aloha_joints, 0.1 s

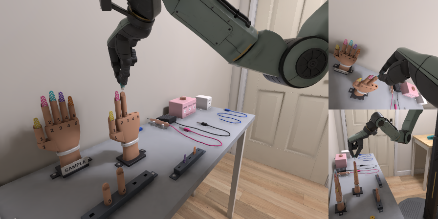R joints -76 35 90 -33 -93 39, 349 630 282, 12 5 -99, 90 42 13, 0, tips 20 48 148, 23 64 150, 8 54 76, -13 51 67. Torso joints 740. Base. Camera -157 622 349, 92 -21 -32, -23 -97 -2
[-1.323, 0.617, 1.578, -0.581, -1.629, 0.680, 0.00, 0.020, 0.048, 0.148, 0.023, 0.064, 0.150, 0.008, 0.054, 0.076, -0.013, 0.051, 0.067, 0.740, 0.000, 0.000, 0.000]

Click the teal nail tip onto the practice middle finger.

[-1.324, 0.612, 1.577, -0.581, -1.618, 0.687, 0.00, 0.021, 0.060, 0.144, 0.024, 0.054, 0.145, 0.008, 0.053, 0.076, -0.013, 0.051, 0.068, 0.740, 0.000, 0.000, 0.000]
